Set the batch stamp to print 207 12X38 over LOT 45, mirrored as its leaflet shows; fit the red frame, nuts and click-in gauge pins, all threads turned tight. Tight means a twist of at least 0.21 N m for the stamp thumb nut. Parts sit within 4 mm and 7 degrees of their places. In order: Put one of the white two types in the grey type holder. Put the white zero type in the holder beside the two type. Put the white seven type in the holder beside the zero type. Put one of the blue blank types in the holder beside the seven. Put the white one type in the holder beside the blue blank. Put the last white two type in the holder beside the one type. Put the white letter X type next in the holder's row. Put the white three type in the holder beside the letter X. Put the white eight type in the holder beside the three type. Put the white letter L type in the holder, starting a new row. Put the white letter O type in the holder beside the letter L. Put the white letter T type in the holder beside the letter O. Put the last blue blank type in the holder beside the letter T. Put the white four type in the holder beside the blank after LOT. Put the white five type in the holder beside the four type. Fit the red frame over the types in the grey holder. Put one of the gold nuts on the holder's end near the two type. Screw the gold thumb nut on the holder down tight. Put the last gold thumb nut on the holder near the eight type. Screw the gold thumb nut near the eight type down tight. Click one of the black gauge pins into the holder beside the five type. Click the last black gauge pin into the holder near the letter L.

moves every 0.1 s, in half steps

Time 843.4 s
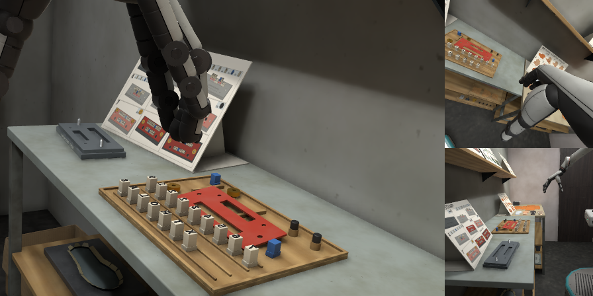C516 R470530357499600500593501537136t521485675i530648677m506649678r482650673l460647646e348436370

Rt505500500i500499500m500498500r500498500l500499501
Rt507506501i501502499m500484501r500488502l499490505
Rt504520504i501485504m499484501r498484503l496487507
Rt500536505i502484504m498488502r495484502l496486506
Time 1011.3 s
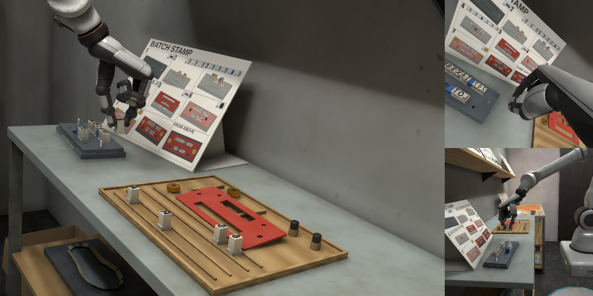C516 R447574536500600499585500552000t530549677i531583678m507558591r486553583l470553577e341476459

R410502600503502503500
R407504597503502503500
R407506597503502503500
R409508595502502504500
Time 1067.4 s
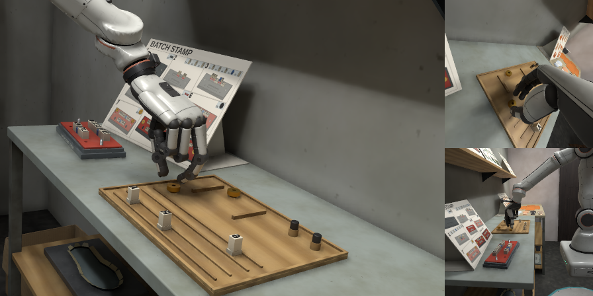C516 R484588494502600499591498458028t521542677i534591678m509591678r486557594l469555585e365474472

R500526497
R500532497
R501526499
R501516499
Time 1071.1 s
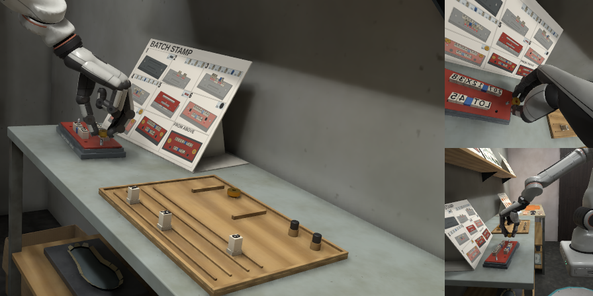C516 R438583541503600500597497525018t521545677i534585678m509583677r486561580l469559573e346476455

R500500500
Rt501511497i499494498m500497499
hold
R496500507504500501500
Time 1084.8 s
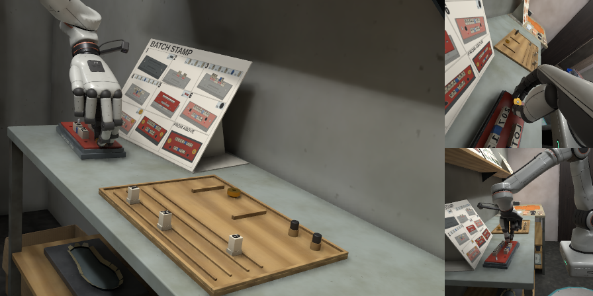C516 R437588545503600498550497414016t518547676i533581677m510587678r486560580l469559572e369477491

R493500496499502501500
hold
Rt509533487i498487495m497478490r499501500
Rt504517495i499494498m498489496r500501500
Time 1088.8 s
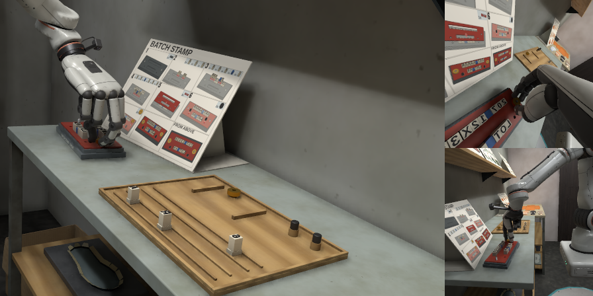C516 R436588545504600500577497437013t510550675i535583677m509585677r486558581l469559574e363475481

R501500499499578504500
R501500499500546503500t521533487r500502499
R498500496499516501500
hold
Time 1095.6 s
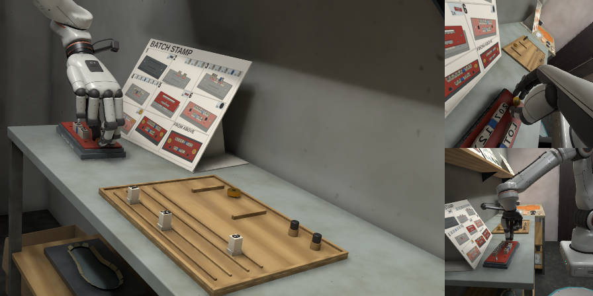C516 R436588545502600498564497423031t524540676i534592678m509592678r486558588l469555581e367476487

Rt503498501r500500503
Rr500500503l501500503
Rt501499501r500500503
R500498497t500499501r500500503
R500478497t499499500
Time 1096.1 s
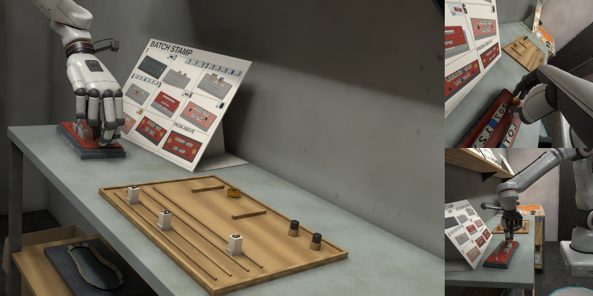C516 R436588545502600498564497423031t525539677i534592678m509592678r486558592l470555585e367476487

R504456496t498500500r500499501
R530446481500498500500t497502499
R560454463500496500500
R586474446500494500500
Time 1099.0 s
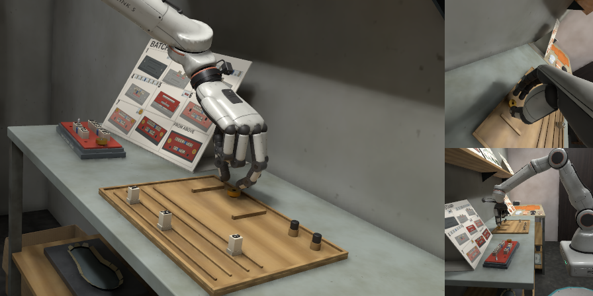C516 R515588497503600498577497436029t521541677i534592678m509592678r486557593l470555585e395483483

R500524497
R500530497501500501500
R500522500
R499512499
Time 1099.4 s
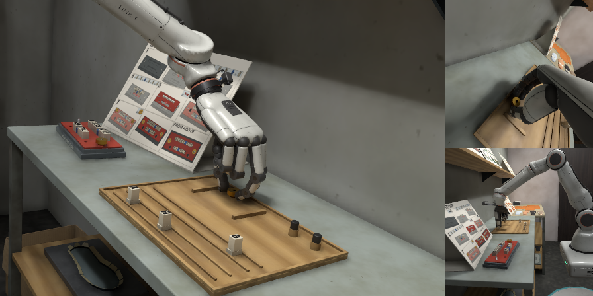C516 R515594497502600499577498436029t521541677i534592678m509592678r486557593l470555585e397485483

hold
R499502499
hold
Rt500503500i500498500m500497500
Rt500505500i500496500m500495500
Ri500496500m500495500
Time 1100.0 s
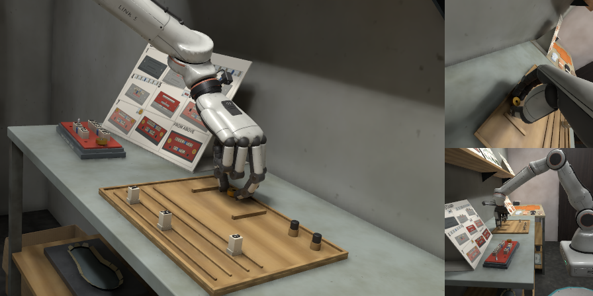C516 R515594497502600499577498436025t521542677i534589678m509588678r486557593l470555585e397485483

Rt500506500i500496500m500495500
Rt500507500i500496501m500496500
Rt500504499i500499500m500499499
Rt501508497i499499499m500497498r500500499l500500499
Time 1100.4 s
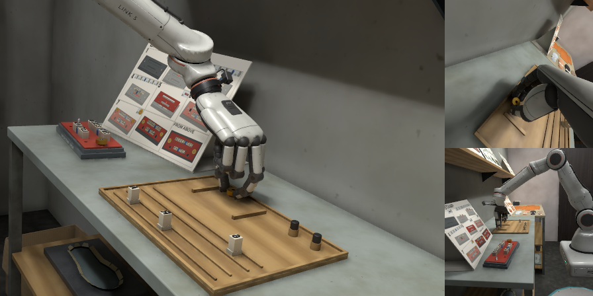C516 R515594497502600500577498436021t521544678i534586678m509586678r486557593l470555585e397485483

Rt501513496i499497498m500495497r500500496l500500496
Rt502517495i499495498m500493497r500500496l501500496
Rr500500496l501501496
Rt501515496r500500496l501501496
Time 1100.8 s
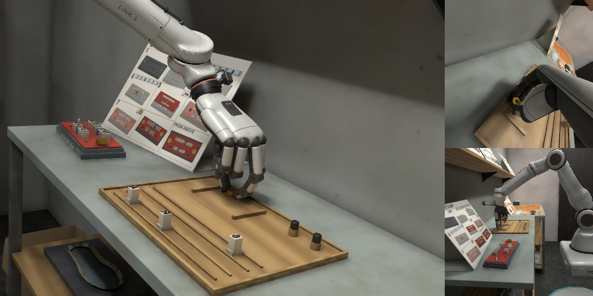C516 R515594497502600499577498436018t521546676i534585677m509586677r486557588l470556580e397485483

Ri499495498m499493497r500501496
Rr500501496l500501497
R500498497r500501496l500501497
R500476497
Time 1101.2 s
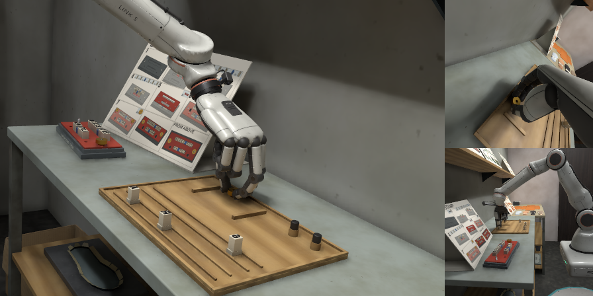C516 R515594497502600499577498436017t521547676i534586677m508585677r486558583l470558576e397485483

R494450500499498499500r499501497l500501497
R475428518499486499500
R453424541500470500500t501513496r499502498l500501498
R427444566500454500500
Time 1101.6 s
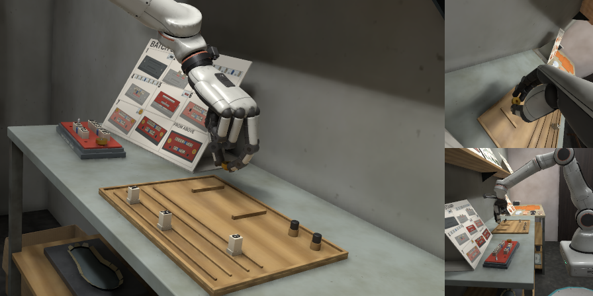C516 R509579503503600499585497448017t521547676i534586677m508585677r486559580l469559573e388480481

R409472580499444501500
R401488589499438501500r500502499l500501499
R398488589501436501500
R400490587503436503500
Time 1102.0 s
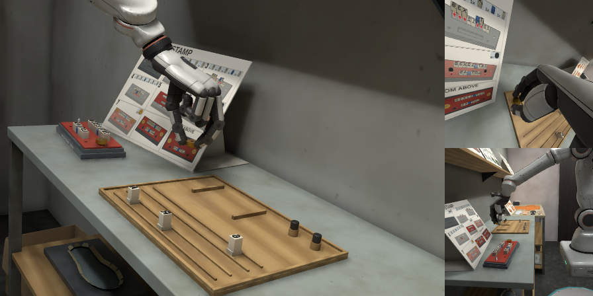C516 R490577520503600498599496486017t521547676i534586677m508585677r486561580l469560572e369475476

R403492587503438503500
R400494590503436503500
R401494589503436503500
R401496589503436503500
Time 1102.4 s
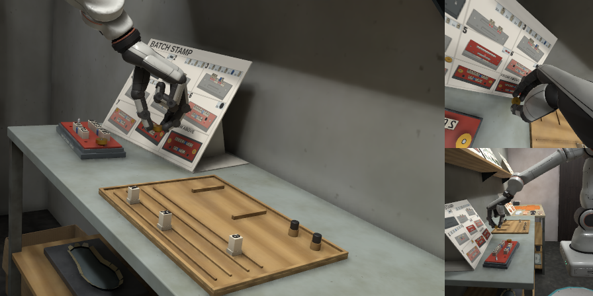C516 R467575541504600499592497538017t521547676i534586677m508585677r486561580l468560572e357474469

R403496587503438506500
R400498590503436506500
R401498591504436504500t500513497
R403500590504438504500
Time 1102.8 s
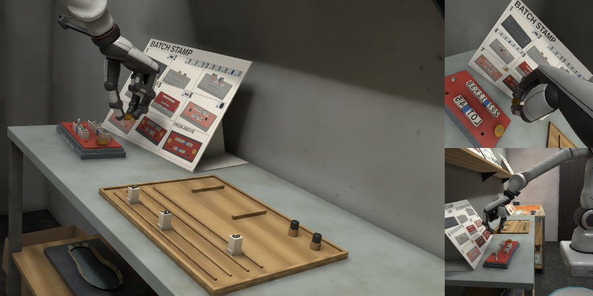C516 R445575560503600500564498576017t521547676i534586677m508585677r486561580l468560572e354474467

R401500591504436504500
R403502590503436506500
R403504587503438506500
R407508586503440506500
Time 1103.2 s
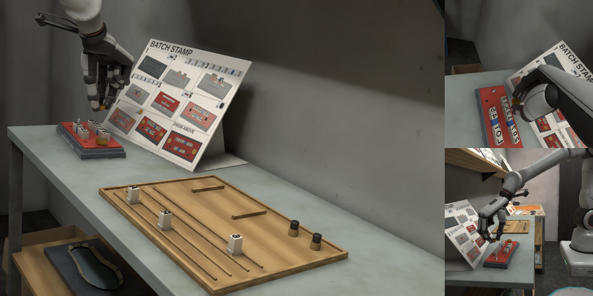C516 R424576579502600500523499597017t521547677i534586677m508585677r486561580l468560572e358474471

R418514576504446504500
R443530551504464504500
R473538521503484506500
R494528503
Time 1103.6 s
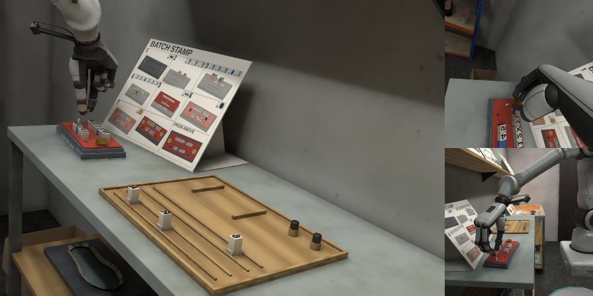C516 R414582589501600501500499600017t521547677i534586677m508585677r486561580l468560572e364474478

hold
hold
hold
hold
hold
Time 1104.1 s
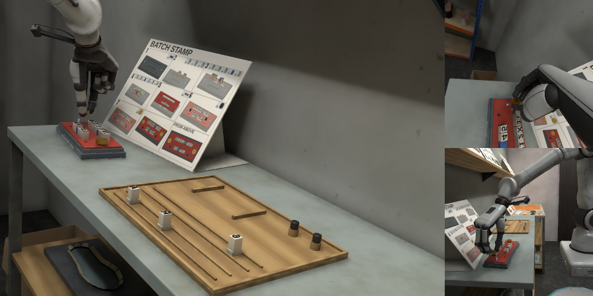C516 R414583589500600502501498600017t521547677i534586677m508585677r486561580l468560572e364474479

hold
hold
R492500490501500499500
R485502487
R484502488
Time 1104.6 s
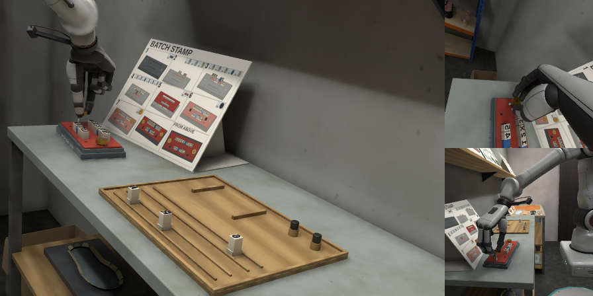C516 R412583587500600502501498600017t521547677i534586677m508585677r486561580l468560572e363474477

R490504493
R494504497
R497506497
R499508499
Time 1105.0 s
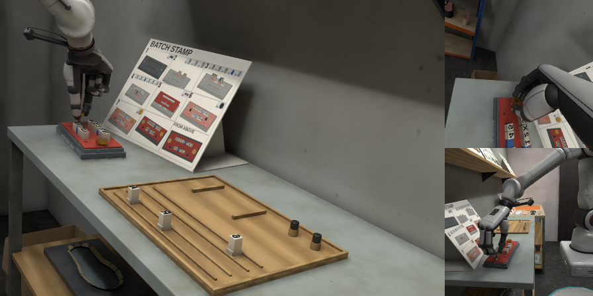C516 R411585587500600502501498600017t521547677i534586677m508585677r486561580l468560572e362474477

R501510499
R501512499
R500512497
hold
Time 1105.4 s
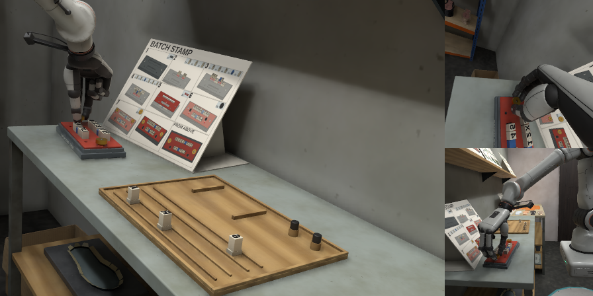C516 R411587587500600502501498600017t520547677i534586677m508586677r486561580l468560572e363474478

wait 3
R500498497t500506498i500497499m500496498
Rt500499500i500499500m500499500
Ri500501500m500501500
Rt500499500i500502500m500501500
Rt500498500i500502500m500502500
Rt500497500i500503500m500503500
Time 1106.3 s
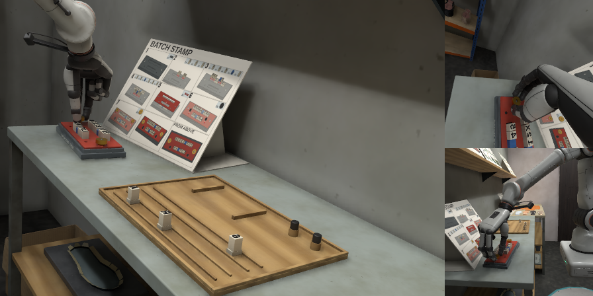C516 R411587587500600502501498600022t520545677i534589677m508588678r486561580l468560572e363474478

Rt500493500i500506500m500507500r500497504l501497503
Rt501494500r500496505l500498504
Ri500502501m500503500r500498508l501497508
Rt501499500r500499505l501499505
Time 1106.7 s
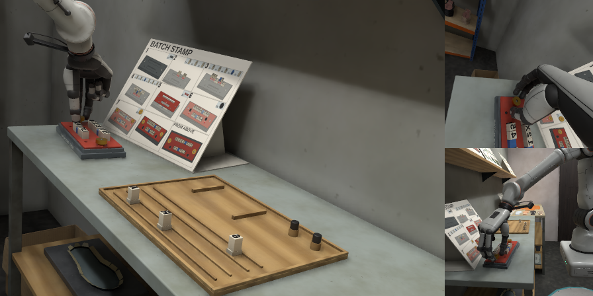C516 R411587587500600502501498600035t521539677i534594678m508595678r486557587l469556579e363474478

R503498506r500500503
R514496518r500500503l501500502
R501496525501500501500r500500503l500500502
R471496523r500500503l500500502
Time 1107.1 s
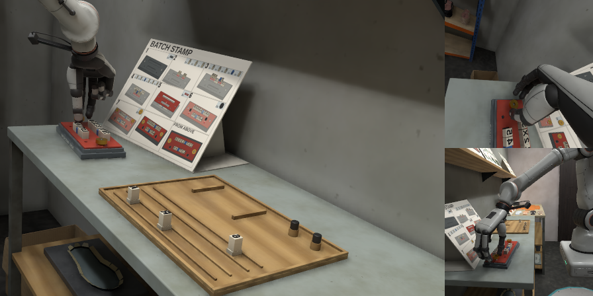C516 R412587591500600502501498600040t519532677i534594678m508595678r486557591l469556582e365475481

R459498525r500500503l500500503
R475498537t503509499r500500503
R504498541t502512498
R530498535t499513498l501499501
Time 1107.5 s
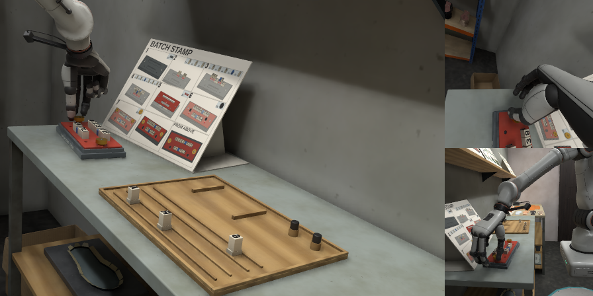C516 R408587598499600502501498600036t528537677i534594678m508595678r486557594l469556584e366475484

R545496516t495510498
R549496493t490506499
R537496471t492500500
R518498459t498496501
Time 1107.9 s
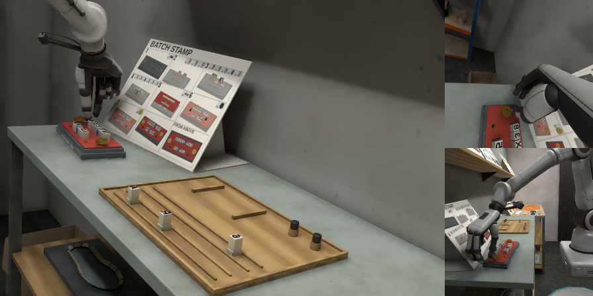C516 R416587597499600503501497600027t520545676i534594678m508595678r486557594l470555585e369476486

R495498458501500499500t501494501
R471500466t502494501
R457500482t504494501
R451500504t506496501
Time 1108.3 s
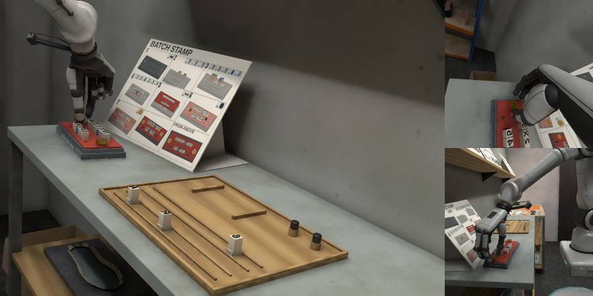C516 R411587590500600503501497600039t517534677i534594678m508595678r486557594l470555585e365475480

R462500525t508501500
R481500539t507506499
R506498541t503508499
R529498534t500509499
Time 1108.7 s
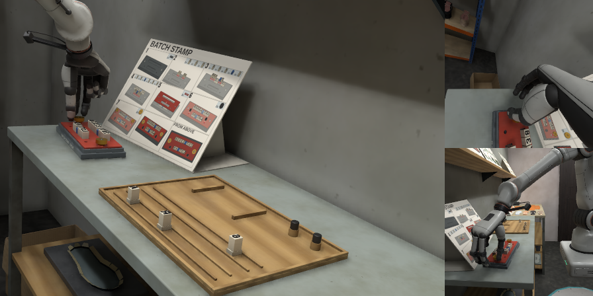C516 R408587598500600502501498600038t529535677i534594678m508595678r486557594l470555585e366475484

R542498516t496508499
R551498495t492506499
R540496474t489500500
R519500458t491495501
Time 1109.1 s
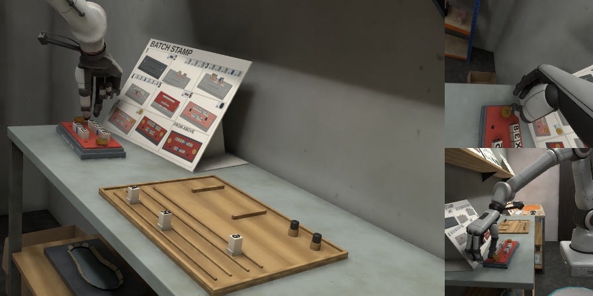C516 R416587597500600503501497600025t524548675i534594678m508595678r486557594l470555585e369476486

R494500456t493492501
R473500465t498491501
R458500484t501492501
R453500504t505495501
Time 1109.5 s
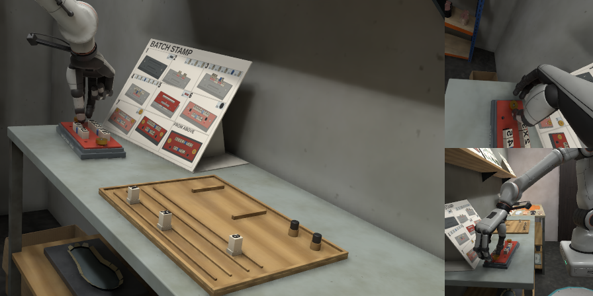C516 R411587590500600504501496600039t513534676i534594678m508595678r486557594l470555585e365475480

R462502525t507499501
R478500539t509505500
R505498542t506510500
R529498534t502513499
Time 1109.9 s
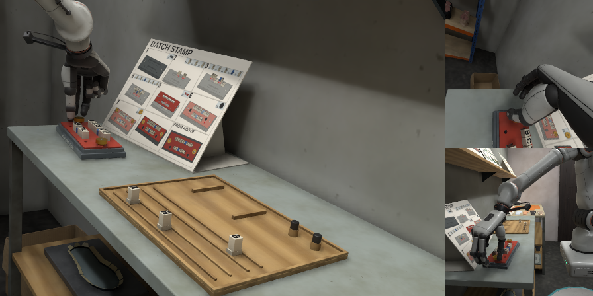C516 R408588598500600502501498600040t529533678i534594678m508595678r486557594l470555585e366475484

R545498516t497512498
R551498495t491509498
R541496475t489501500
R519500458t491495501
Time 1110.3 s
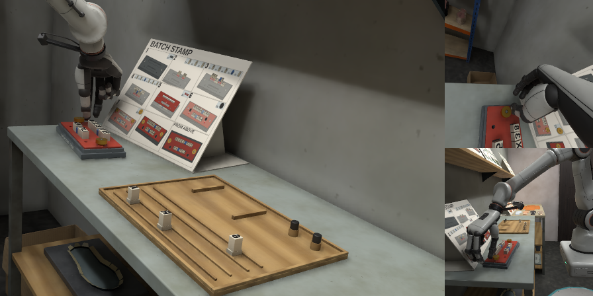C516 R416588597500600503501497600024t524549675i534594678m508595678r486557594l470555585e369476486

R493500456t494492502
R471500466t497490502
R458500484t501492501
R453500504t505494501
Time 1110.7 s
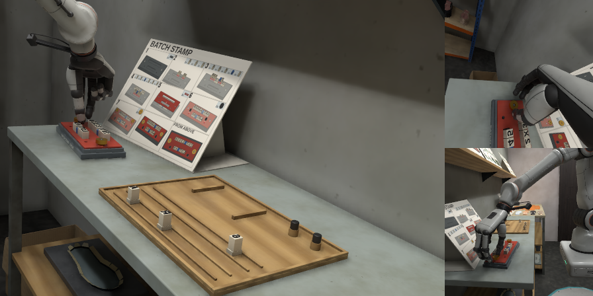C516 R412588590500600504501496600036t513537677i534594678m508595678r486557594l470555585e365475480

R462500525t508499500
R481500539t509505500
R507498544t506509499
R529498537t502512498
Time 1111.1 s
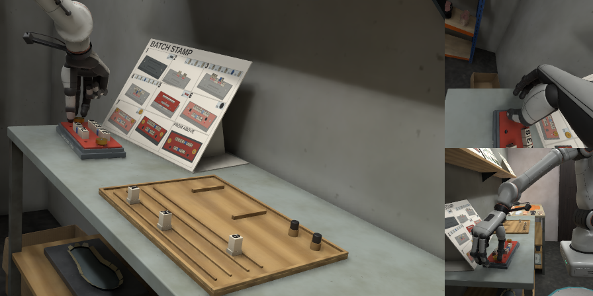C516 R408588598500600502501498600040t528533678i534594678m508595678r486557594l470555585e366475484

R543496518t497512498
R551496495t492509499
R543496474t489501500
R521500459t491496501
